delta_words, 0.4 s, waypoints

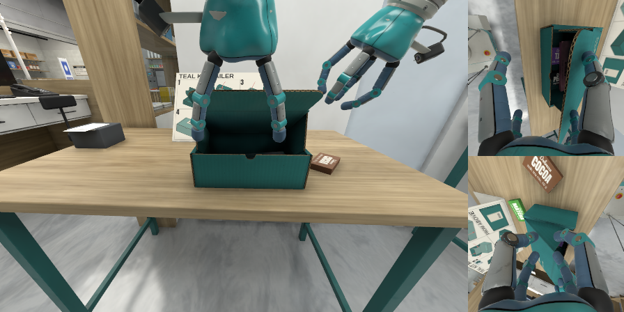R 198 17 326, -33 88 35, -68 4 -73, 37, tips 0 -25 123, 25 0 123, 0 25 123, -25 0 123. L 7 35 240, 1 92 38, -69 -27 67, 126, tips 0 73 123, 73 0 123, 0 -73 123, -73 0 123. Base. Head -4 24. Camera 212, 0 41 91, 100 0 0

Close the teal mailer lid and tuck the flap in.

R left 60 down 8 away 82 cw 1 tipright 2 close 1t500500500i500500500m500500499r500500500 L left 2 down 64 near 27 tipaway 0t500499500i500500500m500500500r501500501 B500500500
